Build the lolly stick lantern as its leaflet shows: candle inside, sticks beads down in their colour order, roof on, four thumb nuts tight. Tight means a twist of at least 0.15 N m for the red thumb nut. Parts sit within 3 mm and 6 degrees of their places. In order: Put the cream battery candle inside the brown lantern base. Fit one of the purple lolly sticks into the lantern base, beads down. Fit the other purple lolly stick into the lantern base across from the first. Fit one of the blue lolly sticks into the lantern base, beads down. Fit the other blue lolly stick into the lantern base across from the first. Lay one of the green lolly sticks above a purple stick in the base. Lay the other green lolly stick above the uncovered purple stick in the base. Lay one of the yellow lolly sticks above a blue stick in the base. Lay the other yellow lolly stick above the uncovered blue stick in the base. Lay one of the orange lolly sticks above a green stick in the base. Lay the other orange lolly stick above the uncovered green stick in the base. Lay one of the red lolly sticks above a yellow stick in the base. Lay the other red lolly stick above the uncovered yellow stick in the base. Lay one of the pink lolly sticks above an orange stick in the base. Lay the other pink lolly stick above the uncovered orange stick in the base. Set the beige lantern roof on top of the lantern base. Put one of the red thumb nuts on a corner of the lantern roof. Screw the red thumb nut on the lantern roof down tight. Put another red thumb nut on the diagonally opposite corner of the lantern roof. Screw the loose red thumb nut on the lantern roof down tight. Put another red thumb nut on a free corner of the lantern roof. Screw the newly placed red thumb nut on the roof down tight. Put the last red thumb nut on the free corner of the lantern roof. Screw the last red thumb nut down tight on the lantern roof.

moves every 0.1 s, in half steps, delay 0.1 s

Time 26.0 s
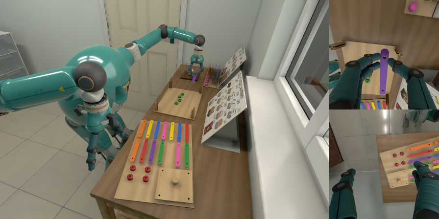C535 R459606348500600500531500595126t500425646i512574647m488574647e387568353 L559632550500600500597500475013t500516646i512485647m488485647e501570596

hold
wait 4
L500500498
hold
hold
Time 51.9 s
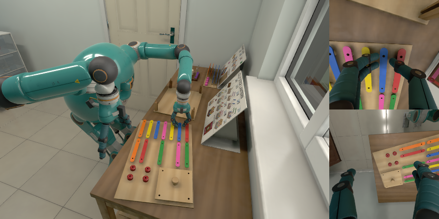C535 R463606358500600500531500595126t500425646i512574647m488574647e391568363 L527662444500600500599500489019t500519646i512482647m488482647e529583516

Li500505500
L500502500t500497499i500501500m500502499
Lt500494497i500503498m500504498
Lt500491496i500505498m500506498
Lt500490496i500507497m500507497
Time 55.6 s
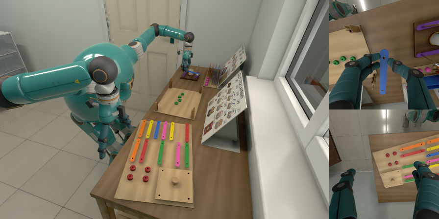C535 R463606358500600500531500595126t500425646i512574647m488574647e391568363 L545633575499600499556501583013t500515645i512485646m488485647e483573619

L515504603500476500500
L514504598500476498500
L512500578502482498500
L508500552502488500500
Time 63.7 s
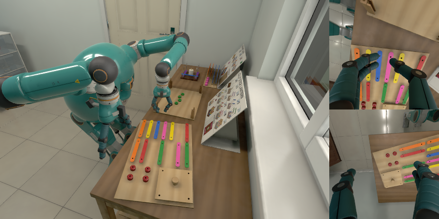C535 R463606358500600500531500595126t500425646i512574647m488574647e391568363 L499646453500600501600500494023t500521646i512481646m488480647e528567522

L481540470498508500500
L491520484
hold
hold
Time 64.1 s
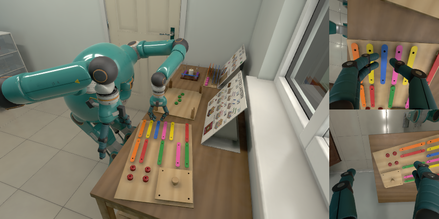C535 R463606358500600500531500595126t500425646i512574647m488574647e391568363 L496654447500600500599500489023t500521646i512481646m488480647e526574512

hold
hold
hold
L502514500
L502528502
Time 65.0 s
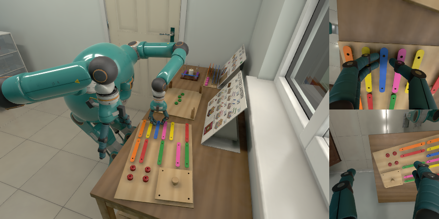C535 R463606358500600500531500595126t500425646i512574647m488574647e391568363 L496662447500600500599500489020t500519646i512482647m488482647e526578511

L500506500t500495500i500506500m500506500
Lt500500499i500506500m500501500
Lt500497499i500502499m500503499
Lt500493497i500504498m500505497
Lt500489496i500506497m500508497
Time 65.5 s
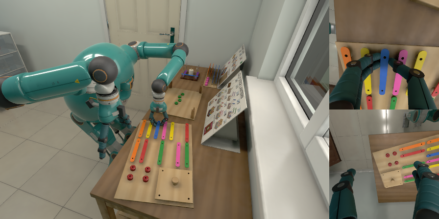C535 R463606358500600500531500595126t500425646i512574647m488574647e391568363 L496663447500600500599500489015t500518646i512486648m488485648e526579511

hold
L500496500
L500480500t500491497
L500456502i500507497
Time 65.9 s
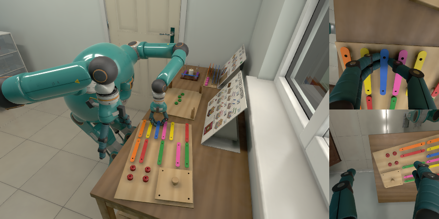C535 R463606358500600500531500595126t500425646i512574647m488574647e391568363 L496663448500600500599500489013t500516645i512485647m488485647e526579511

L506428511500498500500e498452520
L514410525502494500500
L524408545502490500500
L533418561500486500500
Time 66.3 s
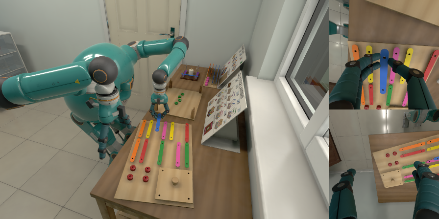C535 R463606358500600500531500595126t500425646i512574647m488574647e391568363 L497651449500600500600500491013t500516645i512485647m488485647e527570516

L541434575500484500500
L543446584502482500500
L544460590502480500500
L545474594500478500500e498484607
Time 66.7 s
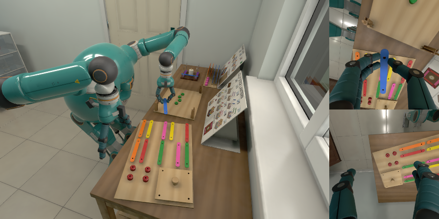C535 R463606358500600500531500595126t500425646i512574647m488574647e391568363 L506633466500600500600500504013t500516645i512485647m488485647e529561536

L549488597500478500500e493492613
L548496599502478500500e488502608
L546500598502478500500e482510604
L546500598502478500500e474510605
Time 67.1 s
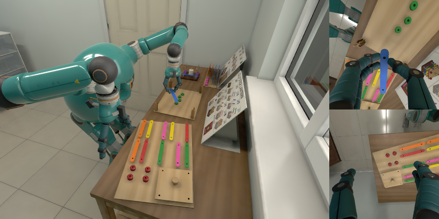C535 R463606358500600500531500595126t500425646i512574647m488574647e391568363 L515630485500600499598500518013t500516645i512485647m488485647e528560561

L544502600502478500500e466512601
L542502602502478500500e459514598
L542500602500480500500
L540500601500480500500
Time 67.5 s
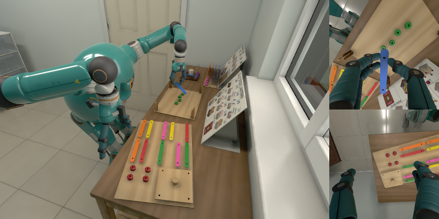C535 R463606358500600500531500595126t500425646i512574647m488574647e391568363 L526630510500600500593500537013t500516645i512485647m488485647e520563584

L540500601502478500500
L537500603502478498500
L535500602500478498500
L535498602500478500500
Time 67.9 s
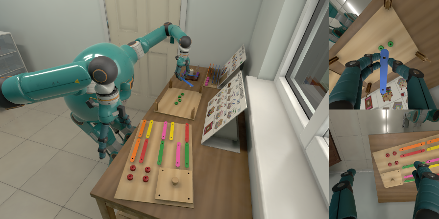C535 R463606358500600500531500595126t500425646i512574647m488574647e391568363 L534630529500600500587501549013t500516645i512485647m488485647e508567602

L533500604502478500500
L533500604502478500500
L531500606500478500500
L529500605500478498500
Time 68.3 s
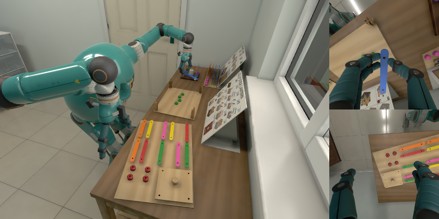C535 R463606358500600500531500595126t500425646i512574647m488574647e391568363 L542630555500600500576501565013t500516645i512485647m488485647e495570613

L529500605502478498500
L527500605502478500500e468512518
L526500607502478500500
L524500606500478498500
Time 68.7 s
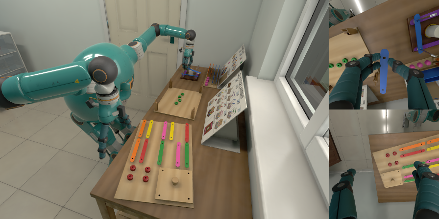C535 R463606358500600500531500595126t500425646i512574647m488574647e391568363 L548630579500600500564500577013t500516645i512485647m488485647e485572618

L522504608500478500500
L520504606502478500500
L520508606502478498500
L520510608500480498500
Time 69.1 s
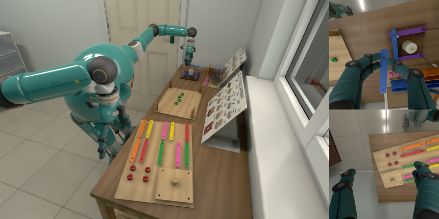C535 R463606358500600500531500595126t500425646i512574647m488574647e391568363 L554630603499600500550501587013t500516645i512485647m488485647e481573620

L518512607500480500500
L517512601502480500500
L513510580502484498500
L508506552502488498500
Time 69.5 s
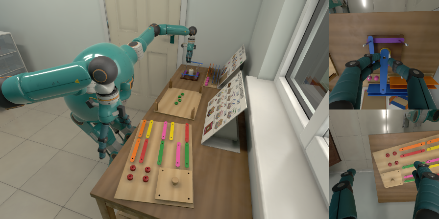C535 R463606358500600500531500595126t500425646i512574647m488574647e391568363 L558633626499600499536501593013t500516645i512485647m488485647e483573619

L505502525
L503500507
hold
hold
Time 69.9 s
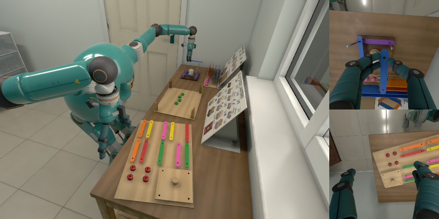C535 R463606358500600500531500595126t500425646i512574647m488574647e391568363 L559633633500600500531500595013t500516645i512485647m488486647e486573618

hold
L496502511
L492502521500502500500
L491502525500504500500
L494504523
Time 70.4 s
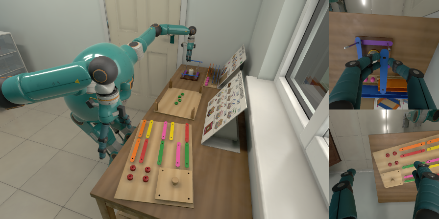C535 R463606358500600500531500595126t500425646i512574647m488574647e391568363 L558634636500600500532500595013t500516645i512485647m488486647e485573619

L495504515
L499504504
L500508500
L500512500
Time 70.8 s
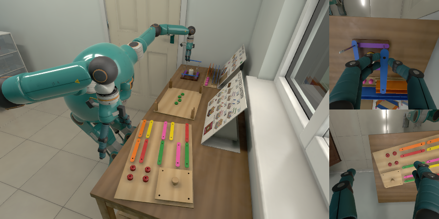C535 R463606358500600500531500595126t500425646i512574647m488574647e391568363 L557634639500600500533500595013t500516645i512485647m488486647e485573619

L500518500
L500528500
L502548500
L502568500
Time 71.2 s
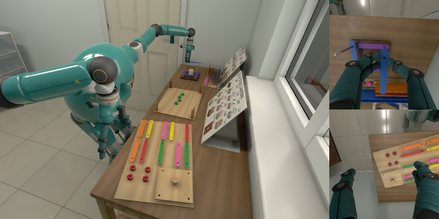C535 R463606358500600500531500595126t500425646i512574647m488574647e391568363 L557639639500600500533500595013t500516645i512485647m488485647e485573619

L500576500
L500572500
L502546500
L502520500t500493498i500505499m500506498
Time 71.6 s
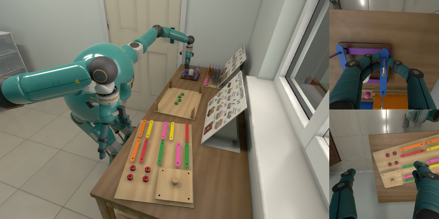C535 R463606358500600500531500595126t500425646i512574647m488574647e391568363 L557654639500600500533500594013t500516645i512485647m488485647e488574618

L500508500498500498500t500498499i500502499m500502499
L500508500t500501500i500499500m500499500
Lt500502500i500498500m500498500
Lt500503500i500497500m500497500
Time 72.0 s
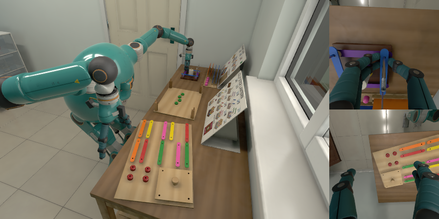C535 R463606358500600500531500595126t500425646i512574647m488574647e391568363 L557657639501600500533500595014t500516646i512485647m488485647e489575617

Lt500503500i500497500m500497500
L500500500m500497500
hold
hold
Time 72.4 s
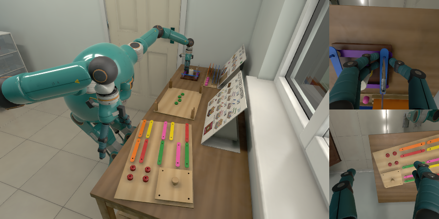C535 R463606358500600500531500595126t500425646i512574647m488574647e391568363 L557658639501600500533500594022t500520646i512481647m488481647e489575617

Lt500503500i500497500m500497500
Lt500504500i500496500
hold
hold
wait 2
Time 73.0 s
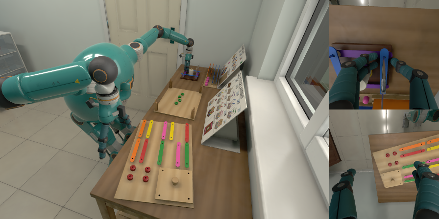C535 R463606358500600500531500595126t500425646i512574647m488574647e391568363 L557658639501600500533500594030t500524646i512477647m488478647e489575617

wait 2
L500482500
L500466500
L500460500
L500464500
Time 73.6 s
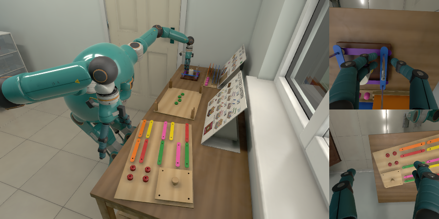C535 R463606358500600500531500595126t500425646i512574647m488574647e391568363 L557654639501600500533500595030t500524646i512477647m488478647e488574618

L500478500502500502500
hold
hold
hold
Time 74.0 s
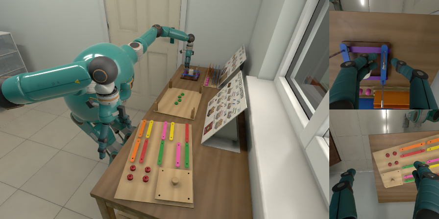C535 R463606358500600500531500595126t500425646i512574647m488574647e391568363 L557649639500600500533500594030t500524646i512477647m488478647e487574618

L500500500
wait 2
L500480500
L500456498
L498436491500502500500
L499432475500506500500t500497500i500504500m500503500
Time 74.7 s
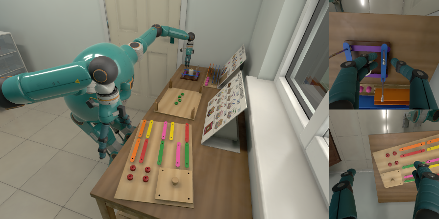C535 R463606358500600500531500595126t500425646i512574647m488574647e391568363 L557646639500600500533500594030t500524646i512477647m488478647e486573618

L496454444500510500500t500496499i500503499m500504499
L495482411500514500500t500497500i500503500m500502500
L493496397500518500500
L492500393498520502500e493502503
